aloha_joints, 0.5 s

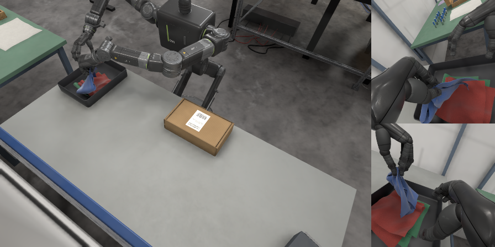R joints 51 108 -59 124 78 -11 41, 436 -393 964, 37 35 -86, 93 -7 37, 80, tips 15 -1 124, 21 94 126, 4 94 125, -13 94 121, -28 96 106. L joints 99 -10 -84 59 92 -47 7, 512 -275 995, -3 -24 -97, -45 87 -20, 0, tips 17 -36 126, 21 -52 126, 4 -50 125, -13 -47 121, -27 -49 109. Torso joints 232. Base. Camera 1081 671 1883, -51 -31 -80, -55 83 3
[1.726, -0.176, -1.463, 1.025, 1.603, -0.822, 0.131, 0.00, 0.017, -0.036, 0.126, 0.021, -0.052, 0.126, 0.004, -0.050, 0.125, -0.013, -0.047, 0.121, -0.027, -0.049, 0.109, 0.891, 1.883, -1.024, 2.160, 1.356, -0.198, 0.715, 0.83, 0.015, -0.001, 0.124, 0.021, 0.094, 0.126, 0.004, 0.094, 0.125, -0.013, 0.094, 0.121, -0.028, 0.096, 0.106, 0.232, 0.000, 0.000, 0.000]

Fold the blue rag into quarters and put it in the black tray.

[1.774, -0.188, -1.454, 0.919, 1.795, -0.816, 0.147, 0.00, 0.020, -0.073, 0.107, 0.019, -0.030, 0.117, 0.005, -0.042, 0.120, -0.013, -0.047, 0.121, -0.027, -0.049, 0.109, 0.969, 1.929, -1.042, 2.187, 1.413, -0.262, 0.913, 0.84, 0.015, -0.001, 0.124, 0.021, 0.094, 0.126, 0.004, 0.094, 0.125, -0.013, 0.095, 0.121, -0.028, 0.096, 0.107, 0.231, 0.000, 0.000, 0.000]
